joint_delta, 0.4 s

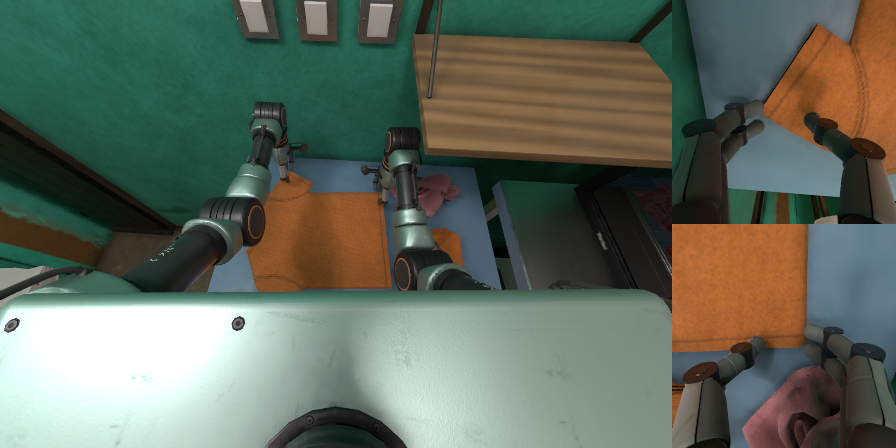R joints 23 -10 81 -6 -103 3, 536 -150 37, 0 6 -100, 100 0 0, 40, tips 0 -29 145, 12 28 147, -12 28 147. L joints 43 -7 49 -6 -91 4, 627 167 36, 0 0 -100, -100 1 0, 41, tips 0 30 146, 12 -29 147, -12 -29 147. Torso joints 756. Base. Head 0 65. Camera 116 0 695, 42 0 -91, -1 -100 0

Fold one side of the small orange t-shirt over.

R499503488508514502501t500500500i500500500m500500500 L496500495500509500499t500500500i500500500m500500500 B500500500
